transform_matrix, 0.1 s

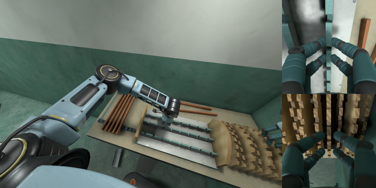R 524 -453 160, 0 0 -100, 13 -99 0, 15, tips 19 -15 131, 19 16 131, -19 16 131, -19 -16 131. L 499 15 59, 31 2 -95, 94 12 31, 2, tips 19 9 130, 19 -9 131, -19 -9 131, -19 9 130. Base. Camera 130 32 618, 65 29 -70, 41 -91 0
right matrix: 0.991 0.131 -0.005 0.524 0.131 -0.991 0.004 -0.453 -0.004 -0.004 -1.000 0.160; gripper: 0.015; thumb: 0.019 -0.015 0.131; index: 0.019 0.016 0.131; middle: -0.019 0.016 0.131; ring: -0.019 -0.016 0.131
left matrix: -0.125 0.943 0.310 0.499 0.992 0.124 0.025 0.015 -0.015 0.310 -0.950 0.059; gripper: 0.002; thumb: 0.019 0.009 0.130; index: 0.019 -0.009 0.131; middle: -0.019 -0.009 0.131; ring: -0.019 0.009 0.130
base: 0.000 0.000 0.000

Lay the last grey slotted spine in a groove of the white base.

right matrix: 0.991 0.131 -0.005 0.524 0.131 -0.991 0.003 -0.453 -0.004 -0.004 -1.000 0.160
left matrix: -0.128 0.974 0.185 0.502 0.992 0.128 0.008 0.016 -0.016 0.185 -0.983 0.058; gripper: 0.000; thumb: 0.019 -0.011 0.119; index: 0.019 0.023 0.108; middle: -0.019 0.023 0.108; ring: -0.019 -0.023 0.108
